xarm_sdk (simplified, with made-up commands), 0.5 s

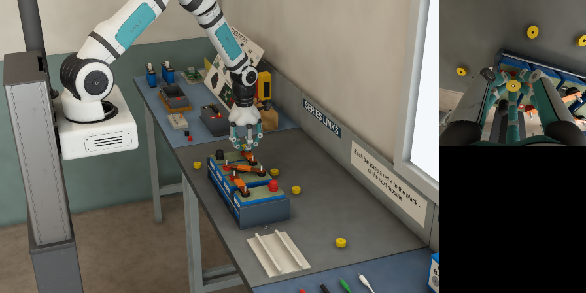R 558 150 969, 0 0 -100, -61 -79 0, 22, tips 0 -19 146, 18 -5 147, 11 16 146, -11 15 146, -16 -6 147. Base. Camera -42 -1555 1858, 26 86 -44, 95 -30 -3
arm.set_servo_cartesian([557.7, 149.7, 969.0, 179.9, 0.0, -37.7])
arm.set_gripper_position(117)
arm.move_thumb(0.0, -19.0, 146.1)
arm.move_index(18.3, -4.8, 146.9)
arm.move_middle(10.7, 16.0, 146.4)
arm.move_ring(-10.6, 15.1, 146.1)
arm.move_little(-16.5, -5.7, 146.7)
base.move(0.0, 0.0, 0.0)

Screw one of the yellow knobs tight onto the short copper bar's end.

arm.set_servo_cartesian([557.9, 149.8, 969.8, 179.7, 0.1, -32.0])
arm.set_gripper_position(137)
arm.move_thumb(0.0, -21.6, 145.6)
arm.move_index(20.8, -5.5, 146.5)
arm.move_middle(11.0, 17.0, 146.6)
arm.move_ring(-12.1, 16.2, 145.6)
arm.move_little(-18.6, -6.6, 146.3)
